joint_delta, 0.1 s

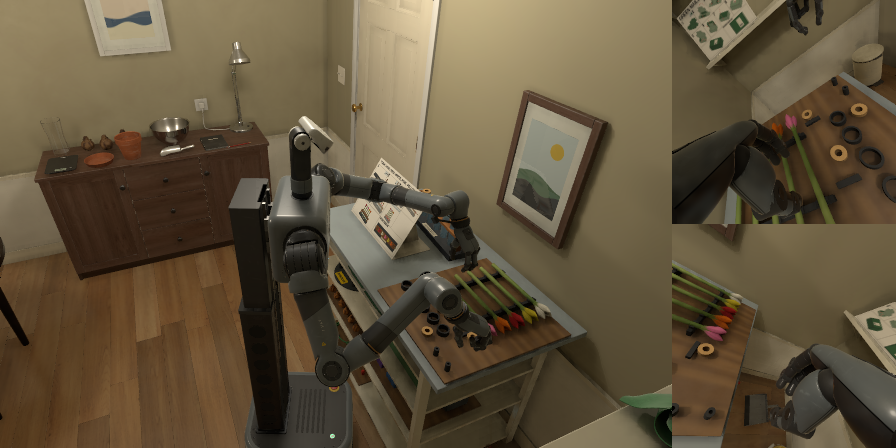R joints 11 35 0 125 30 -95 22, 535 -309 212, -2 0 -100, 100 1 -2, 25, tips 17 26 123, 25 67 125, 6 68 125, -13 40 67. L joints 48 44 -40 103 66 -77 -2, 593 87 185, -7 13 -99, -55 82 14, 48, tips 16 -14 124, 27 -79 125, 6 -79 125, -13 -41 66. Torso joints 733. Base. Camera 182 -1159 1186, -2 83 -56, 100 3 0

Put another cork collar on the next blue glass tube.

Rt500500500i500500500m500501500r500500499 L498471473546464512549501t500500500i500500500m500500500r500500500
